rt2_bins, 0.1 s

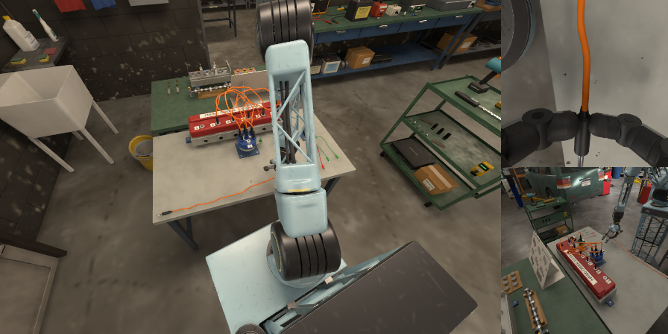R 454 -246 72, 9 -8 -99, 95 -29 11, 7, tips 0 -17 156, 30 105 171, 0 14 159, -30 105 171. Base. Camera 5 171 973, 53 -27 -81, -45 -89 0

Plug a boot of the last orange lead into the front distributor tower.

0 130 130 137 129 128 116 255 128 128 128 128 126 129 128 128 128 128 127 128 128 128 128
